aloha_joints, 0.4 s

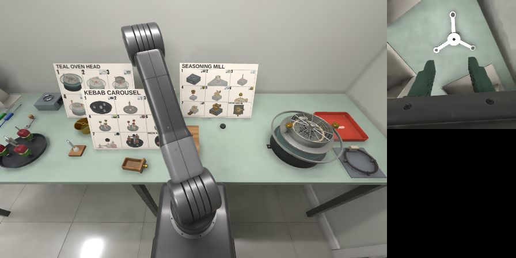R joints -23 61 37 0 82 -40, 732 217 1051, 0 0 -100, 89 -45 0, 47. Torso joints 540. Base. Head 0 50. Camera -90 1 1578, 64 0 -77, 0 -100 0
[-0.403, 1.059, 0.649, 0.004, 1.430, -0.698, 0.42, 0.540, 0.000, 0.000, 0.000, -0.001, 0.873]

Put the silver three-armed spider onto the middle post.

[-0.403, 1.118, 0.720, 0.003, 1.298, -0.698, 0.42, 0.540, 0.000, 0.000, 0.000, -0.002, 0.873]
